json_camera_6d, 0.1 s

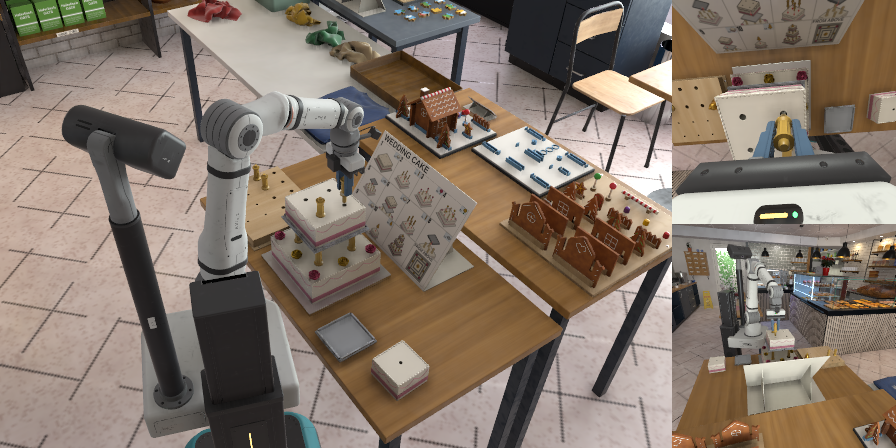R 23 -95 1666, 0 75 66, 55 55 -63, 23. Base. Camera 1330, 1 -75 -66
{"arm": {"position": [0.023, -0.095, 1.666], "rotation": [0.835, -0.363, 0.414, 0.550, 0.551, -0.628], "gripper": 0.023}, "base": [0.000, 0.000, 0.000]}

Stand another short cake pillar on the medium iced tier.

{"arm": {"position": [0.023, -0.081, 1.678], "rotation": [0.835, -0.364, 0.412, 0.550, 0.551, -0.627], "gripper": 0.000}, "base": [0.000, 0.000, 0.000]}
